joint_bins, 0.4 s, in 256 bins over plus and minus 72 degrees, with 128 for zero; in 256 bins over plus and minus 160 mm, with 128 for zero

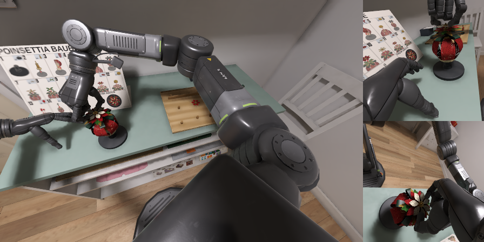R joints 100 25 -87 78 126 -78 -71, 492 -28 963, 7 4 -100, -51 86 -1, 22, tips 17 21 107, 17 72 108, 6 44 68, -10 41 61, -21 40 55. L joints 67 21 -43 51 106 -86 -48, 563 85 861, -37 -39 -84, -31 91 -29, 96, tips 15 12 123, 21 -106 124, 4 -106 125, -13 -107 122, -28 -104 102. Torso joints 228. Base. Head -43 49. Camera 102 -52 1306, 40 -44 -80, -67 -74 7

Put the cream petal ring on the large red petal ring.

128 128 128 128 128 128 128 52 128 126 128 128 129 128 128 128 128 128 128 129 128 128 129 128 128 128 128 128 128 128 255 128 128 128 128 128 128 128 128 128 128 128 128 128 128 128 128 128 128 128 128 128
